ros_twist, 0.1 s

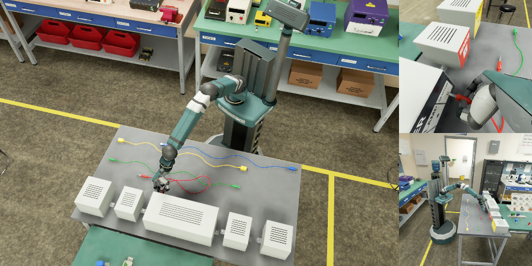R 783 125 892, 26 64 -72, 36 -76 -54, 2, tips 18 34 107, 18 57 109, 6 45 63. Base. Camera 1216 769 2369, -45 -41 -79, -68 73 0

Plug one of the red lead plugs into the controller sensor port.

twist: {linear: {x: 0.000, y: 0.000, z: 0.000}, angular: {x: 0.00, y: 0.00, z: 0.00}}
gripper: {position: 0.000}
thumb: {thumb_x: 0.000, thumb_y: 0.000, thumb_z: 0.000}
index: {index_x: 0.000, index_y: 0.000, index_z: 0.000}
middle: {middle_x: 0.000, middle_y: 0.000, middle_z: 0.000}
cmd_vel: {linear: {x: 0.000, y: 0.000}, angular: {z: 0.00}}
